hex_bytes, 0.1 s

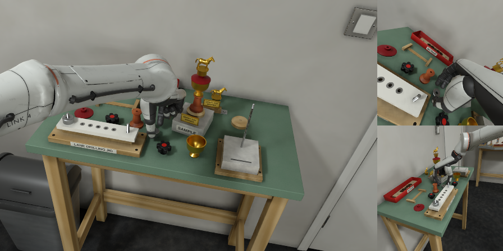R -32 619 759, 1 100 5, 14 -5 99, 36, tips 21 38 177, 33 94 178, 9 95 178, -14 57 93, -30 56 85. Camera 1513, 7 62 78, 99 -11 0

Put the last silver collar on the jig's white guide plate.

80A7FE82A800800800CCA80080F8008007EF8008007F2800800800800800800800
